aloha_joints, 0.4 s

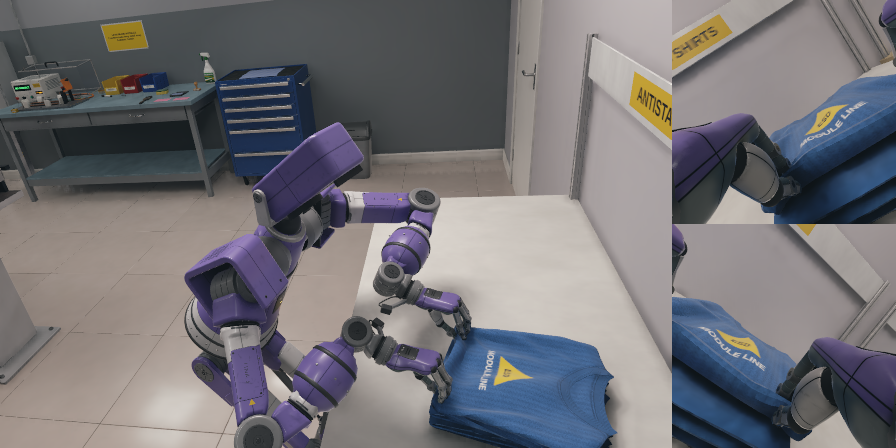R joints 58 43 -47 137 -5 -82 61, 509 -128 93, 48 0 -88, 88 0 48, 2, tips 12 32 125, 22 49 125, 4 50 126, -13 47 122. L joints 111 37 -106 132 5 -93 103, 509 62 91, 47 0 -88, -88 0 -47, 2, tips 20 -35 125, 21 -53 126, 5 -51 126, -13 -48 122. Torso joints 366. Base. Camera 703 -914 939, -40 79 -46, 91 40 -11
[1.939, 0.650, -1.843, 2.310, 0.092, -1.621, 1.790, 0.02, 0.020, -0.035, 0.125, 0.021, -0.053, 0.126, 0.005, -0.051, 0.126, -0.013, -0.048, 0.122, 1.011, 0.751, -0.822, 2.386, -0.092, -1.427, 1.064, 0.02, 0.012, 0.032, 0.125, 0.022, 0.049, 0.125, 0.004, 0.050, 0.126, -0.013, 0.047, 0.122, 0.366, 0.000, 0.000, 0.000]

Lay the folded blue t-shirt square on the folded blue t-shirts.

[1.932, 0.652, -1.837, 2.323, 0.113, -1.629, 1.788, 0.00, 0.022, -0.080, 0.099, 0.017, -0.023, 0.111, 0.005, -0.037, 0.118, -0.013, -0.047, 0.122, 0.998, 0.753, -0.822, 2.402, -0.084, -1.444, 1.065, 0.00, 0.021, 0.080, 0.099, 0.018, 0.022, 0.110, 0.005, 0.034, 0.118, -0.011, 0.041, 0.119, 0.366, 0.000, 0.000, 0.000]
